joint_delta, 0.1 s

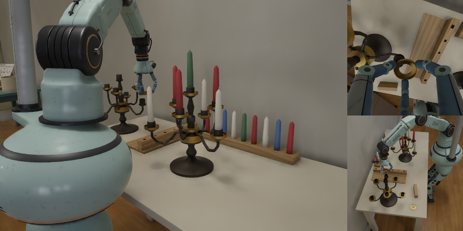R joints -38 50 69 -4 56 144, 499 395 946, 3 2 -100, -25 -97 -2, 48, tips 0 -31 146, 28 17 146, -28 16 146. Torso joints 313. Base. Camera -287 -653 1172, 66 71 -26, 73 -69 -3

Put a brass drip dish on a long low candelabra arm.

R492513495501491508485t500506498i492495497m509495497
